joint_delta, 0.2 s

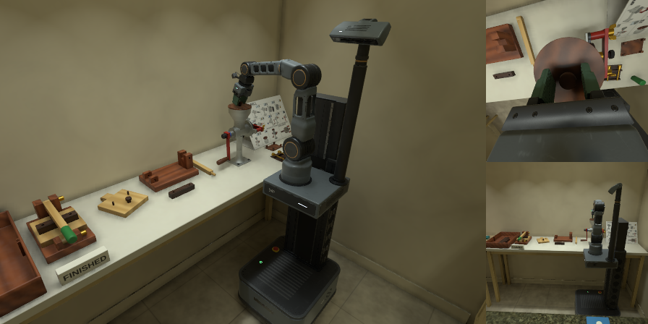R joints 95 -6 104 1 60 -4, 27 -410 357, -1 -37 -93, -100 3 0, 46. Torso joints 512. Base. Camera 1130 623 745, -66 -60 -44, -68 74 2

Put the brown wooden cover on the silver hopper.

R501485480500535500500 B500500500
